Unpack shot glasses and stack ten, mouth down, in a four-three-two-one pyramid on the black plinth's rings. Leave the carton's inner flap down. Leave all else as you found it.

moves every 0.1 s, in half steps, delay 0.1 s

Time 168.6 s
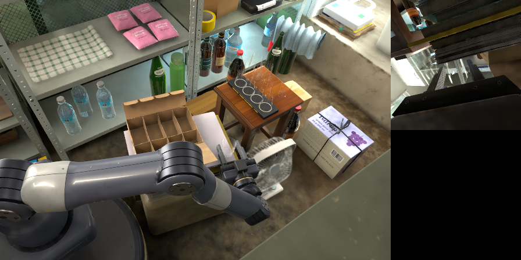C553 R536705391474500597403500474050e498638329

hold
R500498500
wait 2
R504482501
R509464503
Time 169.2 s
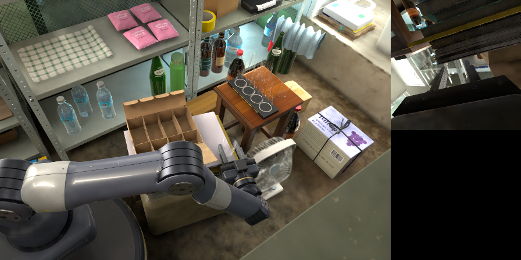C553 R536705391474500597403500474044e498638329

R515442505
R518424508
R522410516
R527404528
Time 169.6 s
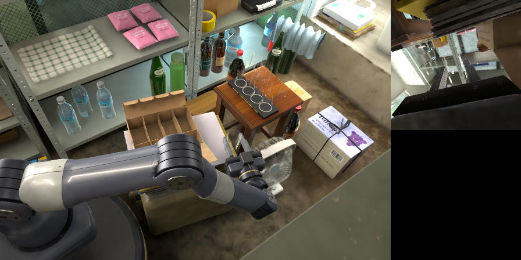C553 R539694392474500597403500474044e496631330

R528414554499504508500
R528428579497510520500
R521448583495518547500
R514458578493526571500
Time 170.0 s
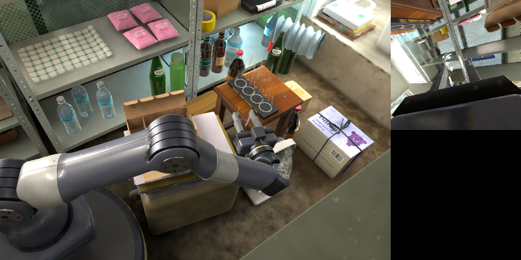C553 R546674406479499598403488479044e492621338

R509468568496530583500
R507470561501528587500
R507472555507526587500
R508472553511524586500
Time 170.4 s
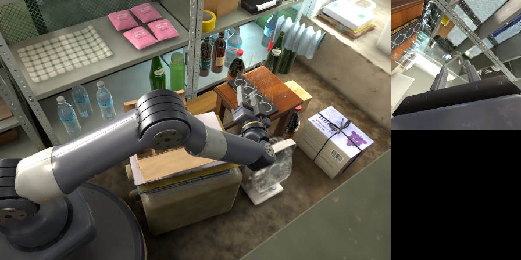C553 R548667420502494600427432498044e486612345

R508472551517522588500
R511474550520520587500
R514474547522516585500
R516474546527516585500
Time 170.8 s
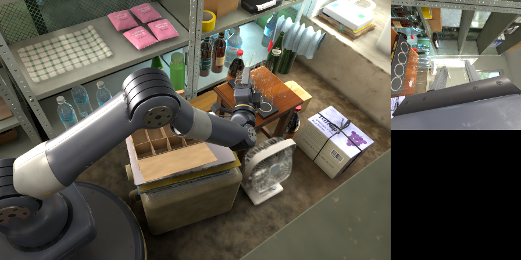C553 R550663430522491597476403496044e482607351

R519474544530516586500
R520478542532514582500
R524482542533512583500
R528484541536512582500
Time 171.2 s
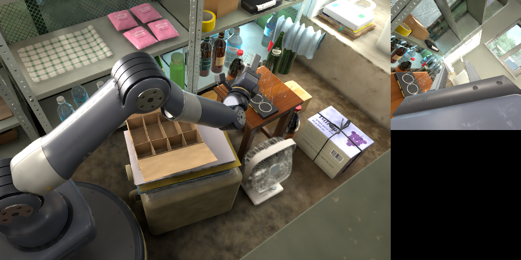C553 R555658440540490591537411474044e477604358

R532486542538512582500
R532496544539510580500
R535508546539510578500
R538518544537510571500
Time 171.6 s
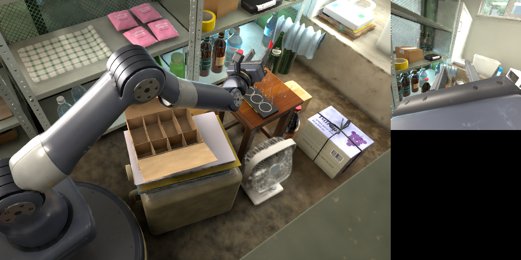C553 R561656450553494584576458449044e474606364

R530522535526508549500
R522524522513504523500
R511514510
hold
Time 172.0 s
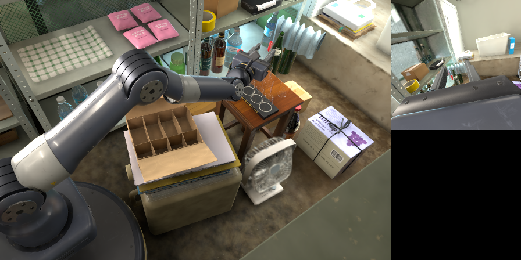C553 R568662458560499580580500440044e476614370

R498496499
hold
R498498499500500500500
R500502500
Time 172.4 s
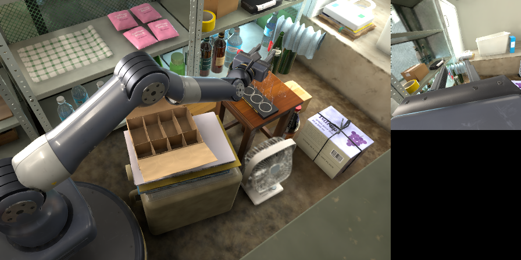C553 R568662458560499580580500440044e476614370

R502508501499500502500
R502510501
R501508498
R499508497
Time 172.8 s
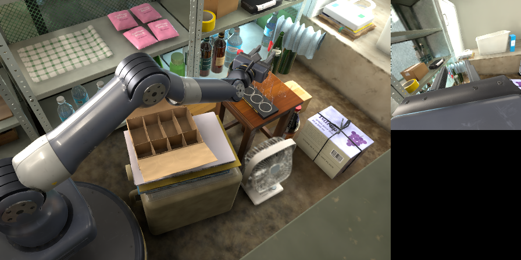C553 R568664459560500580580500440044e476616370

R498506499
R498506499
R500504500
R500498500
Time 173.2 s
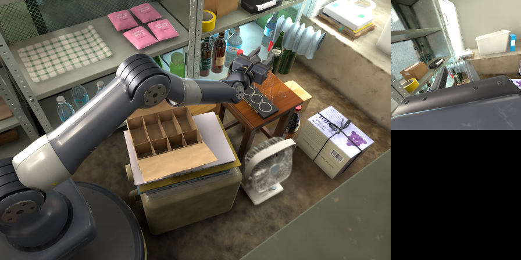C553 R568665459560500580580500440044e476617371

hold
R499496497
hold
hold
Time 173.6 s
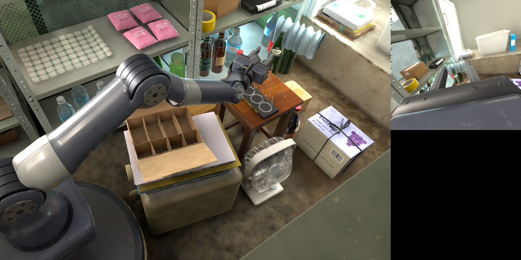C553 R568665459560500580580500440044e476616370

hold
R500498500500500500512
hold
hold
R499498497
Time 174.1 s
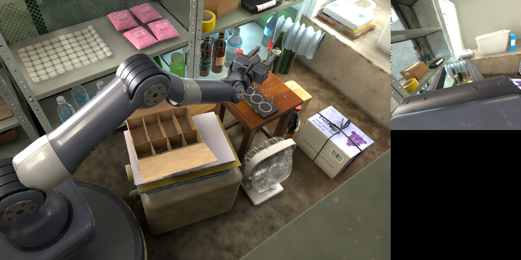C553 R568665459560500580580500440056e476616370

hold
hold
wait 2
R491488489
R481478475
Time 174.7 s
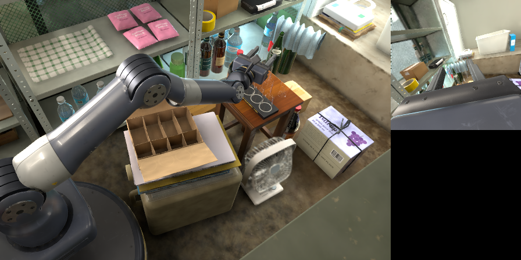C553 R568665458560500580580500440056e476616370

R473468466
R468464464497498497460
R449460464489484488460
R425462465480466478460
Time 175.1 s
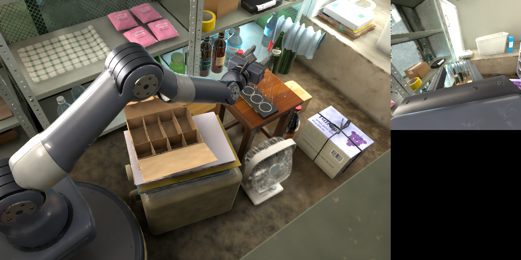C553 R562658451558501581581497442047e473606366

R405474470468448468465
R390488476461436459500
R391502480457430458500
R392508481455426458500
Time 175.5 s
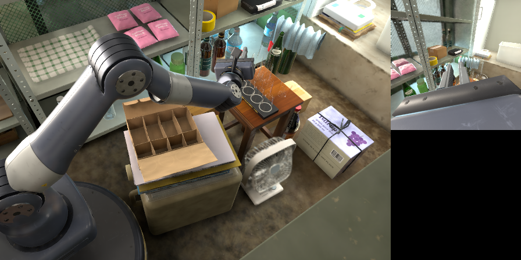C553 R538653445518515597592461489007e468592355

R399512485453428459500
R403516487453430459500
R403518487451430458500
R404520485449432456500
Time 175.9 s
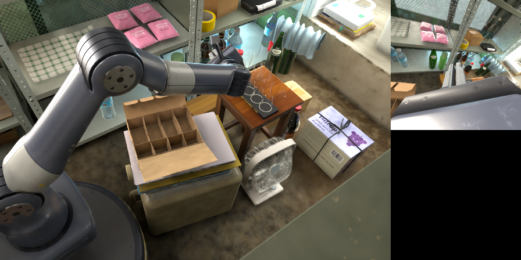C553 R517656442478549584565443550005e464588354

R404522485448434455500
R399526485444434454500
R396532484444438452500
R394538482445442450500
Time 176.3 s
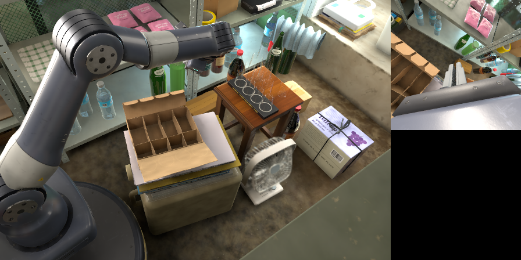C553 R498661440468581550520454587005e457584359

R392548481448448449500
R396556482453454451500
R422560487465466461500
R450560492475478473500
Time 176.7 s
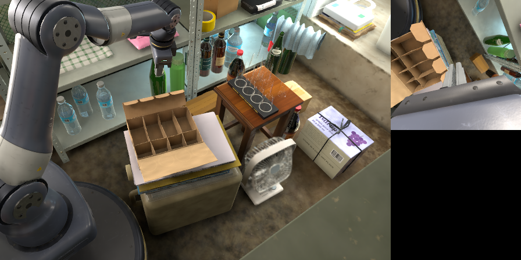C553 R474674436494600505471493596005e437578368

R475552494488488485500
R492538497
R499522497
R500506500500500500500
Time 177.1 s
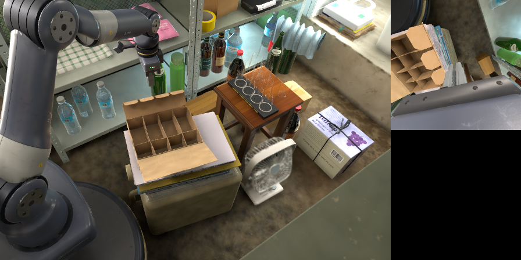C553 R471683436500600500466500594005e435580371

R500498500
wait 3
R501498498
R501498496
hold
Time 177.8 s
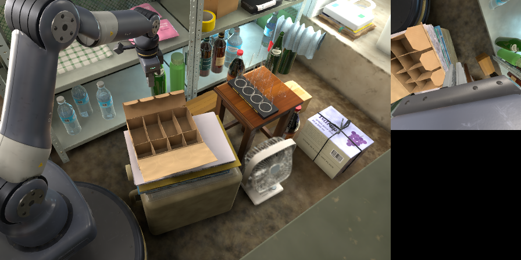C553 R471683436500600500466501594005e435580371

R501498498
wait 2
R499518497
R499536497
R497552495
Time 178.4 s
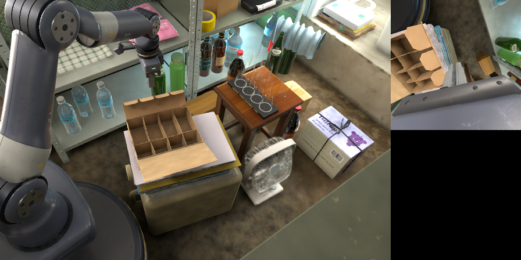C553 R471684435501600500466500594005e435581372

R499554496
R501546492
R502534488
R506512481
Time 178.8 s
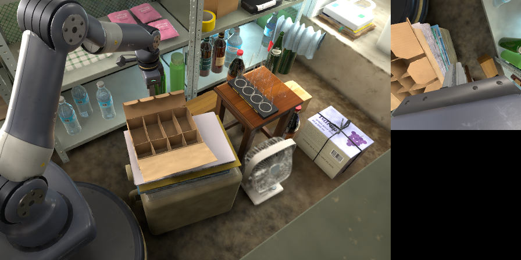C553 R471696434500600499466501594005e438584375

R508492475
R508474477
R506468481
R507470479
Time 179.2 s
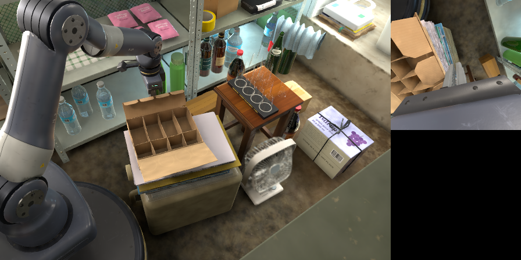C553 R472694430501600500466500594005e438582372

R508474475
R509476473
R510478472
R511482468
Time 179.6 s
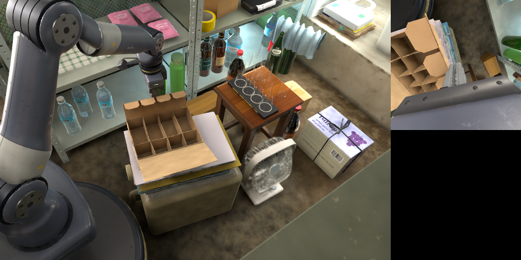C553 R474689425500600500466500594005e437578367

R511488466
R512498464
R514506465
R511516466
